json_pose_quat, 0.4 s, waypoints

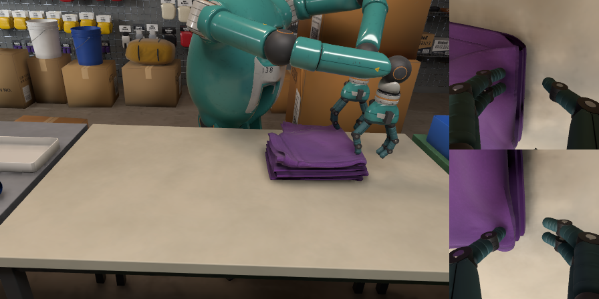R 588 -114 86, -5 -5 -100, 70 71 -7, 51, tips 0 -35 146, 12 33 147, -12 33 147. L 448 22 83, -4 -6 -100, 70 71 -7, 51, tips 0 35 146, 12 -33 147, -12 -33 147. Base. Camera 895 -1055 533, -61 65 -46, 72 69 3
{"right": {"position": [0.588, -0.114, 0.086], "rotation": [0.012, -0.379, -0.925, 0.030], "gripper": 0.051, "thumb": [0.000, -0.035, 0.146], "index": [0.012, 0.033, 0.147], "middle": [-0.012, 0.033, 0.147]}, "left": {"position": [0.448, 0.022, 0.083], "rotation": [0.006, -0.380, -0.924, 0.037], "gripper": 0.051, "thumb": [0.000, 0.035, 0.146], "index": [0.012, -0.033, 0.147], "middle": [-0.012, -0.033, 0.147]}, "base": [0.000, 0.000, 0.000]}

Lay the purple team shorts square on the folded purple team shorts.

{"right": {"position": [0.588, -0.114, 0.092], "rotation": [0.014, -0.379, -0.925, 0.033], "gripper": 0.050, "thumb": [0.000, -0.034, 0.145], "index": [0.012, 0.034, 0.147], "middle": [-0.012, 0.034, 0.147]}, "left": {"position": [0.449, 0.021, 0.089], "rotation": [0.006, -0.381, -0.924, 0.040], "thumb": [0.000, 0.034, 0.146], "index": [0.012, -0.034, 0.147], "middle": [-0.012, -0.034, 0.147]}}
